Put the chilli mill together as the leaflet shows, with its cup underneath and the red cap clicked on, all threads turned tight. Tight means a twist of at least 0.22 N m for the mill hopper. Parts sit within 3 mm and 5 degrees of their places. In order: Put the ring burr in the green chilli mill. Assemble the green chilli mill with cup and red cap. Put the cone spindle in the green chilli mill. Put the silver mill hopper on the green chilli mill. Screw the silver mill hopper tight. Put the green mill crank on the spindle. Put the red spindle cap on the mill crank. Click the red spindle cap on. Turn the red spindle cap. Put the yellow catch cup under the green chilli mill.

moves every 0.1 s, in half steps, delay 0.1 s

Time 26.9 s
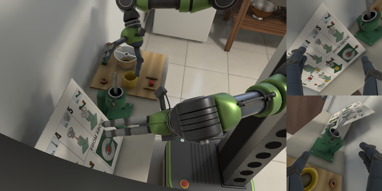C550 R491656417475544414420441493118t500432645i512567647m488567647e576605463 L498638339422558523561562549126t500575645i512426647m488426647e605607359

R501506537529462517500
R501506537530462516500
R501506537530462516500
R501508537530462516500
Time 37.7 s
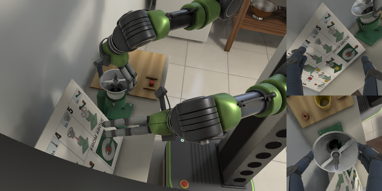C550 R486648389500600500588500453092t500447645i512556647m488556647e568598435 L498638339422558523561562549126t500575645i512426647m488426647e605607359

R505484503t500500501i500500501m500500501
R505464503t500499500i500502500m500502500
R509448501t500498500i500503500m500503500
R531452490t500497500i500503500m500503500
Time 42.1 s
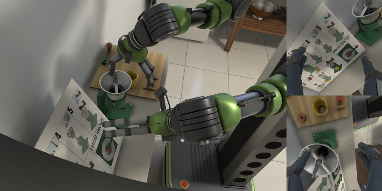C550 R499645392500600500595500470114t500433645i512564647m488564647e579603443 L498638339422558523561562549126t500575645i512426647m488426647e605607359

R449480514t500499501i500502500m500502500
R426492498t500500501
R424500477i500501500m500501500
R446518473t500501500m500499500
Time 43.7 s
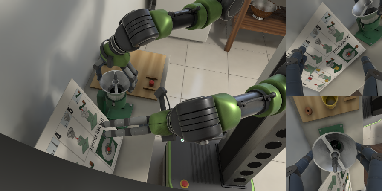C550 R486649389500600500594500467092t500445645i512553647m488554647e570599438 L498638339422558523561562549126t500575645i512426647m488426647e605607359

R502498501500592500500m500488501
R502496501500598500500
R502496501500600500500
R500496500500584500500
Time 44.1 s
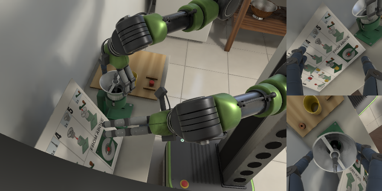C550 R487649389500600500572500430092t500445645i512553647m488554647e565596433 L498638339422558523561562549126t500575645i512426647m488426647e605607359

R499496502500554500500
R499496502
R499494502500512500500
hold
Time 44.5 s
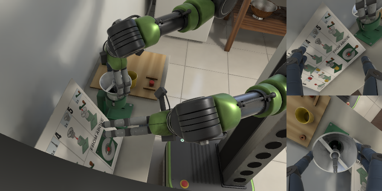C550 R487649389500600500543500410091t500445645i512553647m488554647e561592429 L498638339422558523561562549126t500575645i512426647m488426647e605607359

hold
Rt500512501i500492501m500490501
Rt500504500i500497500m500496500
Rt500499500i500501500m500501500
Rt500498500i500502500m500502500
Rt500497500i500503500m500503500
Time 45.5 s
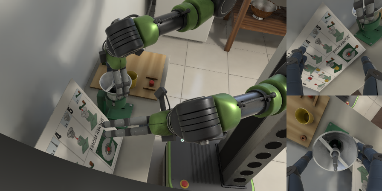C550 R486648389500600500541500409101t500440645i512558647m488559647e560591428 L498638339422558523561562549126t500575645i512426647m488426647e605607359

R502490504t500494500i500508500m500505500
R504480508i500506500
R512464525i500503500
R519452547t500506500i500496500m500495500
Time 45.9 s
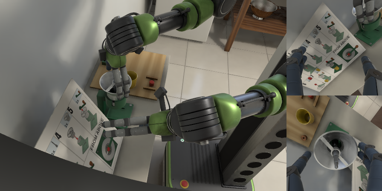C550 R486647389500600500541500409112t500435645i512565647m488564647e560591428 L498638339422558523561562549126t500575645i512426647m488426647e605607359

R526450576t500513500i500488500m500488500
R525456602499502502500t500513500m500488500
R517474621499506502500t500513500i500489500m500488500
R508494631499508502500t500513500i500488500m500488500
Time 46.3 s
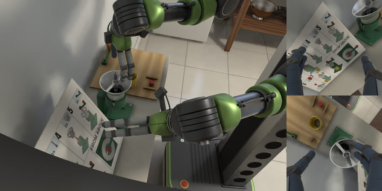C550 R490639402500600500540500408091t500446645i512555647m488553647e565596435 L498638339422558523561562549126t500575645i512426647m488426647e605607359

R497510636501510503500t500513500i500488500m500488500
R489522637501512503500t500512500i500488500m500488500
R484530637501514503500t500512500i500488500m500488500
R482538633501518506500t500510500i500488500m500488500
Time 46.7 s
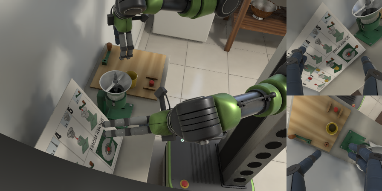C550 R489640421498600499536500407065t500460645i512542647m488541647e571601446 L498638339422558523561562549126t500575645i512426647m488426647e605607359

R478550628500522507500t500505500i500490500m500495500
R477562622500526507500t500503500i500495500m500495500
R473572617499528509500t500502500i500499500m500498500
R472576616500530510500t500506499i500497499m500495499
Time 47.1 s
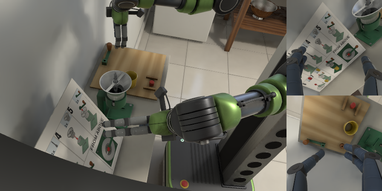C550 R485650445495600499523500403045t500469645i512531647m488531647e573603453 L498638339422558523561562549126t500575645i512426647m488426647e605607359

R470578615500530510500t500502500i500498500m500499500
R471576613500530510500t500499500
R472574609499530509500
R475568601499528509500
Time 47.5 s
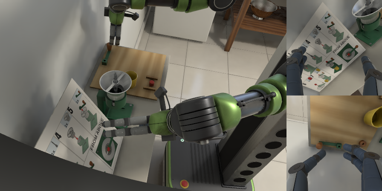C550 R479663464490600500506500400041t500471645i512529647m488529647e572603458 L498638339422558523561562549126t500575645i512426647m488426647e605607359

R481554581500522507500
R486536556501516506500
R494520530
R498508513
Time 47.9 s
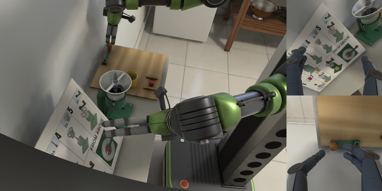C550 R476672477487599501493500400042t500470645i512529647m488529647e568602461 L498638339422558523561562549126t500575645i512426647m488426647e605607359

hold
R502498501
hold
hold
R500510500
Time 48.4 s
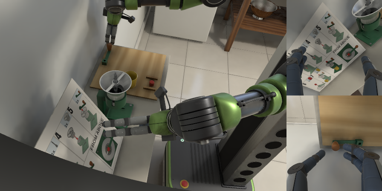C550 R475672478486599501492500400042t500470645i512529647m488529647e567602462 L498638339422558523561562549126t500575645i512426647m488426647e605607359

R497524498t500504500i500496500m500496500
R494542498t500502500i500497500m500498500
R491552499499502502500t500507499i500494499m500494499
R493548500t500506500i500493500m500494500
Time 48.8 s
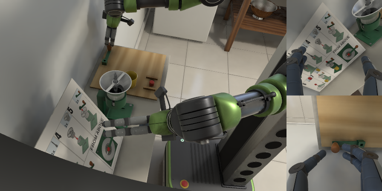C550 R475677477486599501492500400037t500472645i512526647m488527647e565601462 L498638339422558523561562549126t500575645i512426647m488426647e605607359

R496534499t500511500i500488500m500488500
R500518500t500510500i500490500m500489500
Rt500504499i500496499m500496499
Rt500509496i500494497m500493497
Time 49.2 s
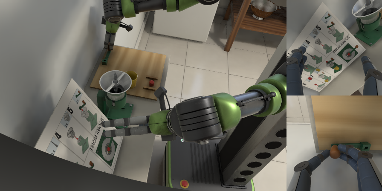C550 R473682477486599501491500400018t500482645i512516647m488517647e562600462 L498638339422558523561562549126t500575645i512426647m488426647e605607359

Rt500514494i500490496m500489496
Ri500490496
Ri500489496m500489496
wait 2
R502490497t500513495m500489496
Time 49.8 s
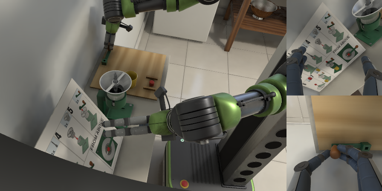C550 R473682477486599501491500400015t500484644i512515646m488517646e562599462 L498638339422558523561562549126t500575645i512426647m488426647e605607359

R501480491
R502462475500496500500
R503446456499492502500
R506428434498486503500
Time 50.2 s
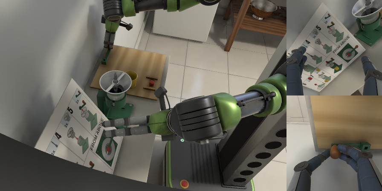C550 R473679475486599501492500400015t500484644i512515646m488517646e563600461 L498638339422558523561562549126t500575645i512426647m488426647e605607359

R509418416496480502500
R508412406495474504500
R509410402492470504500
R509410402492468504500
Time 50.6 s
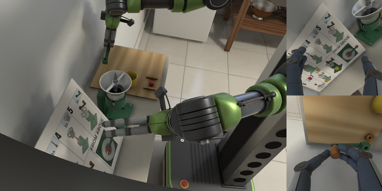C550 R474666461484599497504498400015t500484644i512515646m488517646e569602458 L498638339422558523561562549126t500575645i512426647m488426647e605607359

R509410402492468504500
R509410402492468504500
R509410402492466504500
R509410402492466504500
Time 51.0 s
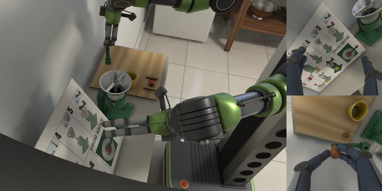C550 R475651445482598490522494403015t500484644i512515646m488517646e572603456 L498638339422558523561562549126t500575645i512426647m488426647e605607359

R509410402492466504500
R510412400492468504500
R508416399492470504500
R510428400492476504500
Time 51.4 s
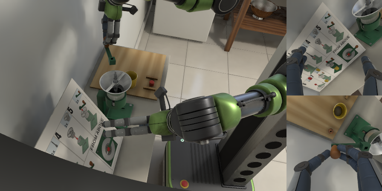C550 R476638430482597484538492408015t500484644i512515646m488517646e572603452 L498638339422558523561562549126t500575645i512426647m488426647e605607359

R509444405495480504500
R510466422
R507480444
R504492469
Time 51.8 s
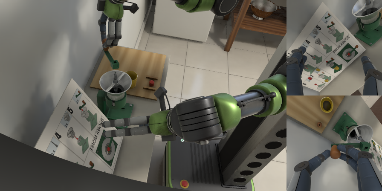C550 R477628413483596479550490414015t500484644i512515646m488517646e569601447 L498638339422558523561562549126t500575645i512426647m488426647e605607359

R505496486
hold
hold
hold
R504502501497502498500
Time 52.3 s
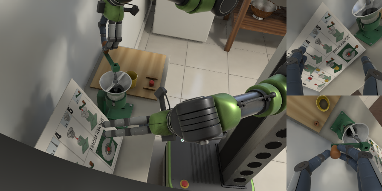C550 R478628410483596479550490414015t500484644i512515646m488517646e568600445 L498638339422558523561562549126t500575645i512426647m488426647e605607359

R506506499
R504512501497502498500
R503518502498502499500
R502520504
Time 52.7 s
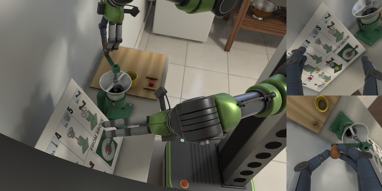C550 R478629410484596478549488414015t500484644i512515646m488517646e569601445 L498638339422558523561562549126t500575645i512426647m488426647e605607359

R504520505
R505518503
R503514502
R501506498508500498500
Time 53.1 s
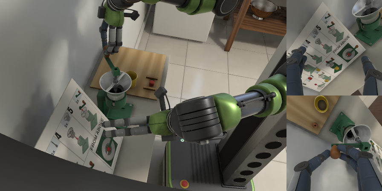C550 R478632410484596478549488413015t500484644i512515646m488517646e569601446 L498638339422558523561562549126t500575645i512426647m488426647e605607359

R500500493516500494500
R498494489523500491500
R498496489524500490500
R498502492519500494500
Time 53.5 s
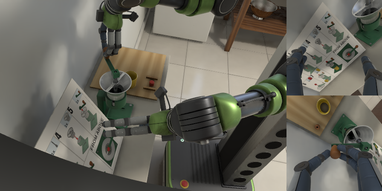C550 R478633409487598486548494413015t500484644i512515646m488517646e567600444 L498638339422558523561562549126t500575645i512426647m488426647e605607359

R501508496
R503508499
hold
hold
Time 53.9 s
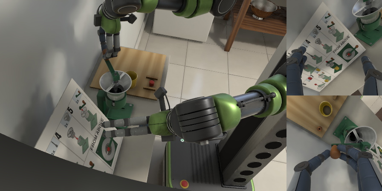C550 R478634408489599493548499412015t500484644i512515646m488517646e565598441 L498638339422558523561562549126t500575645i512426647m488426647e605607359

hold
hold
Rt500506498i500495499m500494498
Rt500501500i500499500m500499500
Rt500499500i500501500m500501500
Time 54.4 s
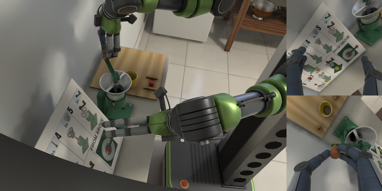C550 R478634408489599493548499412016t500483644i512516646m488517646e565598441 L498638339422558523561562549126t500575645i512426647m488426647e605607359

Rt500497500i500503500m500503500
hold
hold
hold
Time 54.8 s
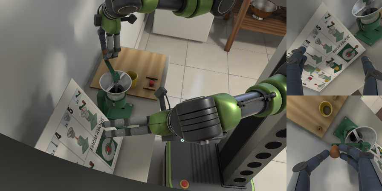C550 R478634409489599493548499412022t500480644i512518646m488519646e565598441 L498638339422558523561562549126t500575645i512426647m488426647e605607359

hold
R503496502t500493500i500508500m500507500
R505490503500498500500t500492501
R513492509500494500500i500507500m500506500
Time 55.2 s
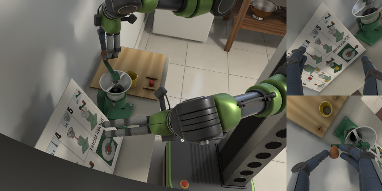C550 R478634408489599493548499412025t500478644i512520646m488521646e565598441 L498638339422558523561562549126t500575645i512426647m488426647e605607359

R528502516501486498500i500504500m500503500
R547528527504476498500t500500501i500500501m500500501
R565558537505466496500t500501500i500499500m500499500
R578582541505458496500t500501500i500499500
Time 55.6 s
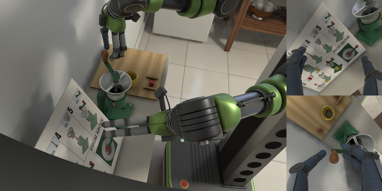C550 R481635410490599493554499416038t500472645i512527647m488527646e568600443 L498638339422558523561562549126t500575645i512426647m488426647e605607359

R586596544505454496500
R590600542508454496500
R591600540508454496500
R592600539508452496500
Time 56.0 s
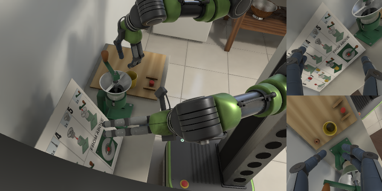C550 R496651418495600495575501434036t500473645i512526647m488526646e584606452 L498638339422558523561562549126t500575645i512426647m488426647e605607359

R594600540505452496500
R593598537505454496500
R590594535505456496500
R576580530505462496500
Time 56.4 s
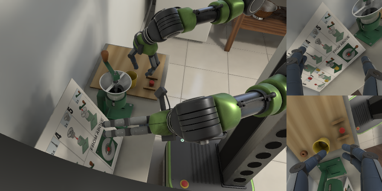C550 R511668424498600498590501456036t500473645i512526647m488526646e600608462 L498638339422558523561562549126t500575645i512426647m488426647e605607358

R559560523504472498500
R538538516503482499500
hold
hold
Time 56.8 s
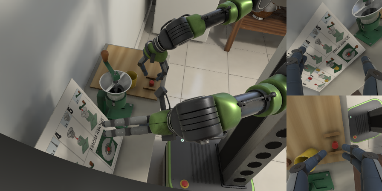C550 R521678428500600500596500471036t500473645i512526647m488526646e609607468 L498638339422558523561562549126t500575645i512426647m488426647e605607358

hold
hold
R500508500500506500500
R500518500500510500500t500503500i500496500m500497500
R498534499500514500500t500503499i500497499m500498499
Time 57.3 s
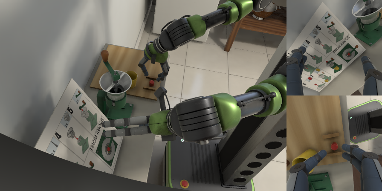C550 R521679428500600500596500471036t500473645i512526647m488526646e610607468 L498638339422558523561562549126t500575645i512426647m488426647e605607358

R498546499500514500500t500503500i500497500m500497500
R500544500t500510500i500490500m500490500
R502534501500506500500t500511501i500489501m500490501
R502518501t500511500i500489500m500489500
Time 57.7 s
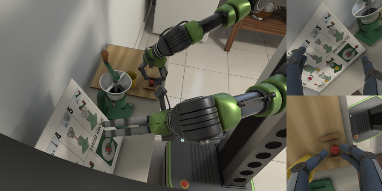C550 R520685428500600500593500464027t500478645i512521646m488522646e607608467 L498638339422558523561562549126t500575645i512426647m488426647e605607358

Rt500503499i500497499m500498499
R502502501t500507497i500495498m500495498
Rt500511494i500492496m500492496
Rt500512495i500491497m500491497
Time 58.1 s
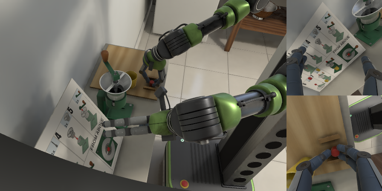C550 R520687428500600500593500463013t500485645i512514647m488515646e606608466 L498638339422558523561562549126t500575645i512426647m488426647e605607358

Ri500491497m500490497
hold
R502498501
R501490498
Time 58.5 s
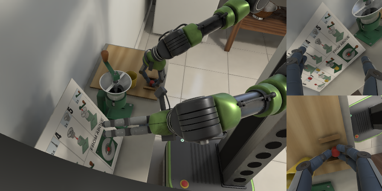C550 R520688428500600500593500463011t500486644i512514646m488515646e606608466 L498638339422558523561562549126t500575645i512426647m488426647e605607358

R498478496499498502500
R490450486499494502500
R484424474500490500500
R474400460500486500500
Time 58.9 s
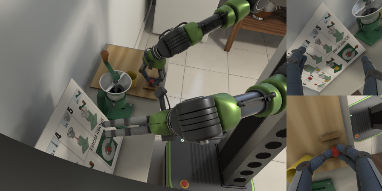C550 R520684427500600500593500464011t500486644i512514646m488515646e607608466 L498638339422558523561562549126t500575645i512426647m488426647e605607358

R468386451500482500500
R464378446500480500500
R462376445500480500500
R461378444498478499500
